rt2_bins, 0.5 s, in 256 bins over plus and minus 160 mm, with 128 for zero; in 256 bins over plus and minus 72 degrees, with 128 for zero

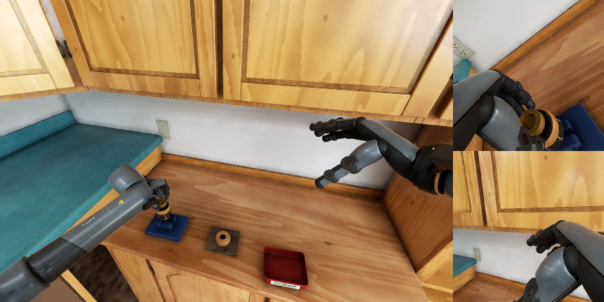R 478 -46 514, 19 75 -64, 92 9 38, 96, tips 17 -13 122, 29 106 123, 6 107 125, -18 107 121. L 539 419 157, -1 1 -100, -99 -17 1, 39, tips 17 -19 124, 26 -75 125, 6 -74 124, -13 -40 62. Base. Camera 134 28 722, 79 26 -55, 31 -95 0

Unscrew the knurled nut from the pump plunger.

0 128 128 128 128 128 128 0 128 128 128 128 128 128 128 128 128 128 128 128 128 128 128 129 129 31 165 128 124 128 128 131 128 128 130 129 128 128 131 128 128 128
